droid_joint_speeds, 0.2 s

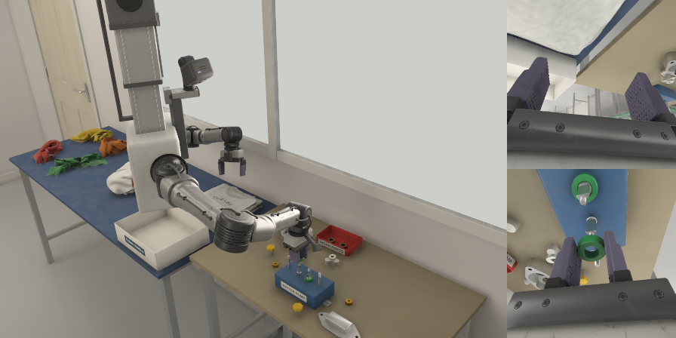R joints 91 73 -111 114 82 -72 -77, 429 -400 140, 0 0 -100, -87 -49 0, 31. L joints 34 57 -39 136 86 -95 118, 325 220 190, -14 -32 -94, 79 -61 9, 94. Torso joints 418. Base. Camera -3 -1705 1173, 19 87 -45, 97 -25 -6

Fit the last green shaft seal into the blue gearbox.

[-0.04, 0.02, -0.02, 0.02, -0.04, 0.04, 0.01, 0.79, -0.01, 0.00, 0.00, 0.02, -0.01, 0.01, 0.01, 0.00, 0.000, 0.000, 0.000, 0.00]
